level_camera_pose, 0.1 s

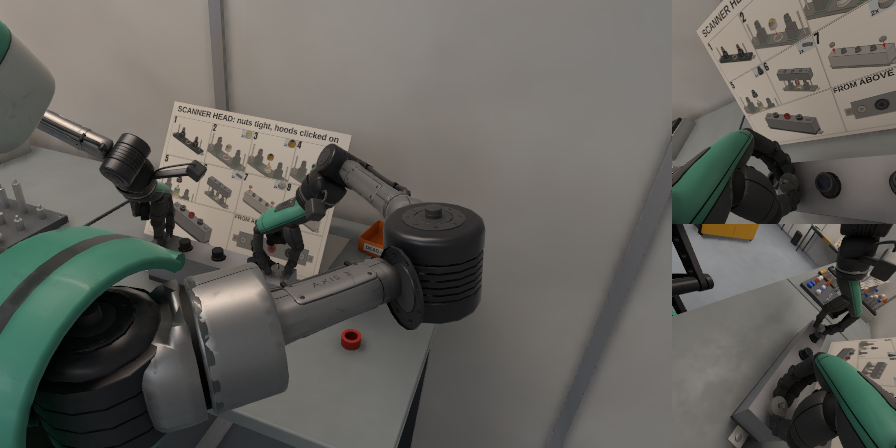R -75 506 723, 2 100 0, -98 2 20, 16, tips 14 30 124, 24 62 125, 6 59 125, -10 40 60, -21 40 54. L -302 506 810, 0 100 -1, 12 -1 -99, 17, tips 16 -30 124, 24 -62 125, 6 -62 124, -10 -41 58, -22 -41 52. Base. Camera 598, 3 50 87, 100 -5 0
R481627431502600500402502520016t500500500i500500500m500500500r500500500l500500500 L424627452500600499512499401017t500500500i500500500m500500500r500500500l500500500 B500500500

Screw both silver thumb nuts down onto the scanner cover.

R482627430502600500422501562001t503520493i498489496m500488494r500501498l500500499 L424626452500600499467499406002t501480493i498510497m500508497r500500499l500500499
